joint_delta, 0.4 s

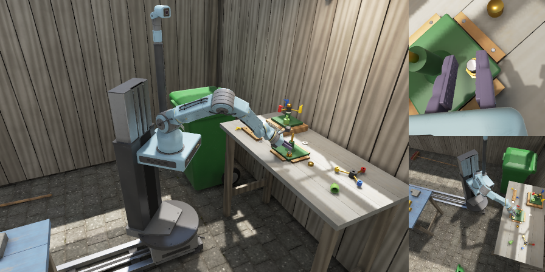R joints 24 57 48 106 43 -48 134, 725 91 78, 85 10 -51, 12 -99 1, 23. Torso joints 525. Base. Camera 656 -1247 832, -26 84 -48, 96 30 0

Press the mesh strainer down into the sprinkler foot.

R480519497495503474512500 B500500500
